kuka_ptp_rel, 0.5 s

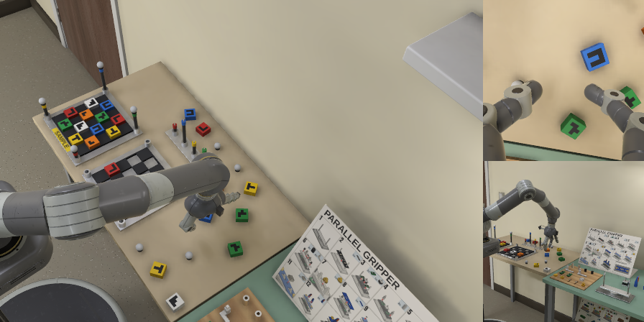R joints 72 49 58 104 -56 64 -24, 538 -223 110, 3 17 -99, 99 13 5, 49, tips 0 -37 176, 30 124 157, 0 35 178, -30 123 159. Torso joints 755. Base. Camera 18 -880 1476, 43 43 -79, 75 -66 5

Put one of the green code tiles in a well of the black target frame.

PTP_REL {A1 -8.93, A2 3.19, A3 -12.32, A4 -12.40, A5 -3.81, A6 -1.67, A7 26.59}
GRIP(49.5)
